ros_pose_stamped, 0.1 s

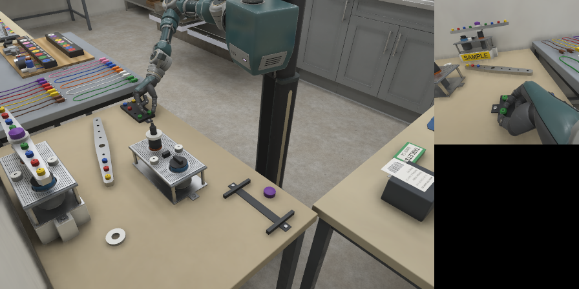R 417 -122 824, 4 70 -72, 100 -3 3, 7, tips 17 32 124, 16 63 125, 7 45 63, -10 41 56, -22 42 51. Base. Camera 666 937 1458, -36 -71 -60, -89 46 -1
pose: {position: {x: 0.4171, y: -0.1215, z: 0.8241}, orientation: {x: -0.661, y: -0.648, z: -0.279, w: 0.254}}
gripper: {position: 0.0066}
thumb: {thumb_x: 0.0174, thumb_y: 0.0322, thumb_z: 0.1237}
index: {index_x: 0.0159, index_y: 0.0628, index_z: 0.1248}
middle: {middle_x: 0.0068, middle_y: 0.0448, middle_z: 0.0631}
ring: {ring_x: -0.0100, ring_y: 0.0415, ring_z: 0.0559}
little: {little_x: -0.0218, little_y: 0.0422, little_z: 0.0505}
base: {forward: 0.0000, left: 0.0000, turn_left: 0.000}

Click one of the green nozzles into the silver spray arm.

pose: {position: {x: 0.4172, y: -0.1209, z: 0.8227}, orientation: {x: -0.662, y: -0.648, z: -0.279, w: 0.254}}
gripper: {position: 0.0119}
thumb: {thumb_x: 0.0166, thumb_y: 0.0302, thumb_z: 0.1238}
index: {index_x: 0.0150, index_y: 0.0671, index_z: 0.1249}
middle: {middle_x: 0.0068, middle_y: 0.0448, middle_z: 0.0630}
ring: {ring_x: -0.0105, ring_y: 0.0420, ring_z: 0.0557}
little: {little_x: -0.0213, little_y: 0.0422, little_z: 0.0504}
